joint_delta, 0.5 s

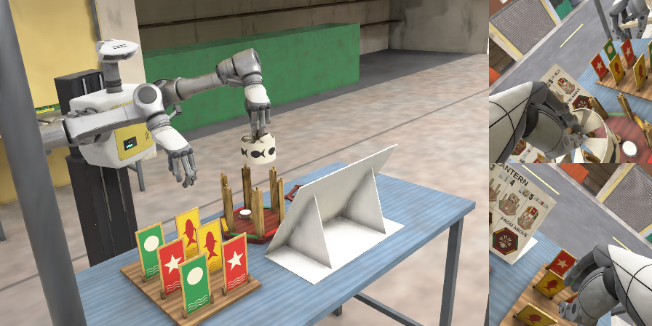R joints 74 84 -56 114 69 -85 71, 651 -416 262, 0 0 -100, 92 -39 0, 26, tips 15 31 134, 26 73 135, 6 73 135, -11 43 71. L joints 100 31 -65 81 85 -67 28, 718 -97 302, 0 -2 -100, -69 72 -1, 4, tips 17 -38 134, 26 -55 136, 7 -62 136, -12 -44 64. Torso joints 589. Base. Camera 1340 -1319 728, -45 82 -36, 89 46 -7

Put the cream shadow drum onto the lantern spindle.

R441504458533435566549501t500497501i500500500m500498500r500500500 L511415480428475532517496t500493498i499502499m500505498r500499500 B500500500
